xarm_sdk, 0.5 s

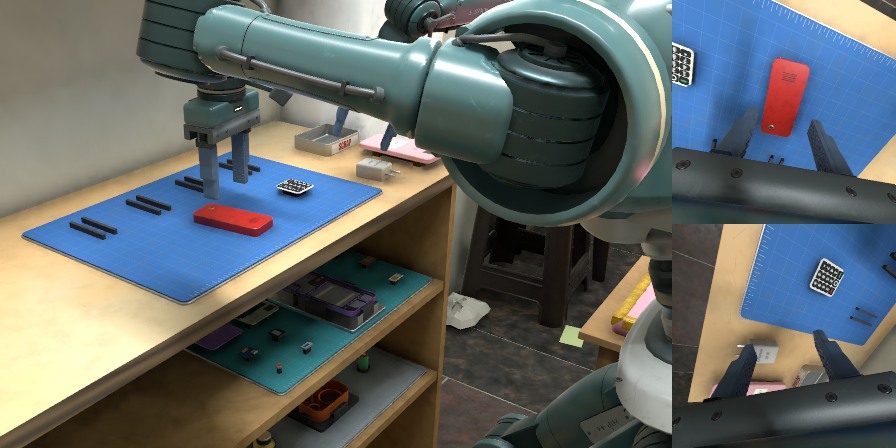R 462 -164 91, 37 1 -93, 76 58 31, 67. L 536 65 68, 0 1 -100, -13 99 1, 59. Base. Camera -154 793 458, 52 -75 -41, -82 -57 1
right.set_servo_cartesian([462.4, -163.7, 90.7, 161.7, 11.9, 123.6])
right.set_gripper_position(515)
left.set_servo_cartesian([535.8, 65.0, 68.3, 179.7, 0.1, -172.4])
left.set_gripper_position(454)
base.move(0.0, 0.0, 0.0)

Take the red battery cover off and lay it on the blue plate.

right.set_servo_cartesian([469.4, -174.2, 87.4, 160.4, 12.4, 120.2])
left.set_servo_cartesian([537.1, 64.7, 57.3, 179.9, 0.4, -172.4])
base.move(-0.2, 0.0, 0.0)
